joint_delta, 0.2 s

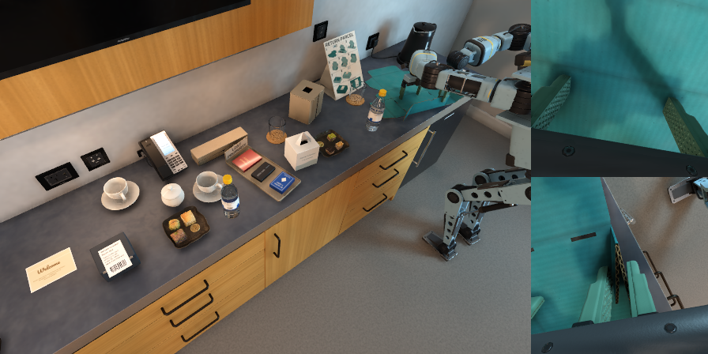R joints 110 4 -101 85 88 -78 1, 447 49 57, -7 0 -100, -98 16 7, 17. L joints 105 15 -97 62 88 -79 -143, 586 116 16, -10 1 -100, -17 -98 0, 100. Torso joints 397. Base. Camera -323 1529 1082, 56 -32 -76, -49 -87 0

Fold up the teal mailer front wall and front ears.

R528506521510526476505499 L493500500492502506495501 B500500500
